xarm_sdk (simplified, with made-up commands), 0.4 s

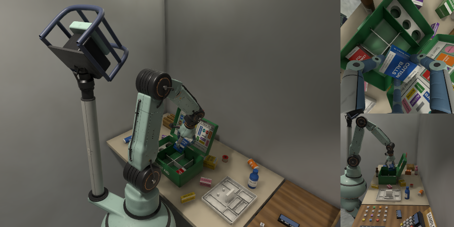R 358 -4 176, 11 31 -94, 99 -14 7, 63, tips 0 -38 146, 35 20 146, -35 20 147. Base. Camera -546 -413 962, 76 40 -51, 46 -89 -1
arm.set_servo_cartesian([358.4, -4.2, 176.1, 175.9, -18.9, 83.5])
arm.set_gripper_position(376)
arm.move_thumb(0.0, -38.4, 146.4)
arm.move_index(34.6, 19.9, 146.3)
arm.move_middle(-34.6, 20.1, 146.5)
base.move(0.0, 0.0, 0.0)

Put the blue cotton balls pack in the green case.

arm.set_servo_cartesian([376.7, 33.3, 171.8, 179.8, -21.9, 70.4])
arm.set_gripper_position(286)
arm.move_thumb(0.0, -33.6, 145.9)
arm.move_index(25.6, 15.9, 144.8)
arm.move_middle(-25.7, 16.7, 144.5)
base.move(0.1, 0.2, 0.0)
